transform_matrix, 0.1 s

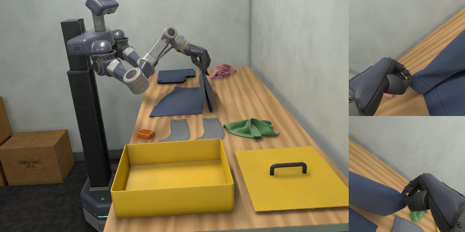R 579 -224 245, 24 0 -97, 97 0 24, 0, tips 15 47 121, 23 58 126, 3 55 125, -12 50 122, -28 52 109. L 583 204 141, 24 0 -97, -97 0 -24, 0, tips 20 -49 121, 22 -60 126, 4 -46 121, -12 -49 122, -28 -51 109. Base. Camera 492 -1820 639, -5 93 -38, 100 2 -8
right matrix: -0.003 0.971 0.237 0.579 1.000 0.002 0.003 -0.224 0.002 0.237 -0.971 0.245; gripper: 0.000; thumb: 0.015 0.047 0.121; index: 0.023 0.058 0.126; middle: 0.003 0.055 0.125; ring: -0.012 0.050 0.122; little: -0.028 0.052 0.109
left matrix: 0.005 -0.971 0.239 0.583 -1.000 -0.004 0.004 0.204 -0.003 -0.240 -0.971 0.141; gripper: 0.000; thumb: 0.020 -0.049 0.121; index: 0.022 -0.060 0.126; middle: 0.004 -0.046 0.121; ring: -0.012 -0.049 0.122; little: -0.028 -0.051 0.109
base: 0.000 0.000 0.000

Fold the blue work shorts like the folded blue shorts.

right matrix: -0.003 0.971 0.240 0.596 1.000 0.003 0.003 -0.224 0.002 0.240 -0.971 0.245; thumb: 0.021 0.078 0.101; index: 0.019 0.033 0.114; middle: 0.005 0.043 0.119; ring: -0.012 0.051 0.122
left matrix: 0.004 -0.970 0.242 0.599 -1.000 -0.003 0.004 0.203 -0.003 -0.242 -0.970 0.140; thumb: 0.021 -0.079 0.101; index: 0.019 -0.032 0.114; middle: 0.005 -0.045 0.120; little: -0.027 -0.051 0.109
base: -0.015 0.000 0.001
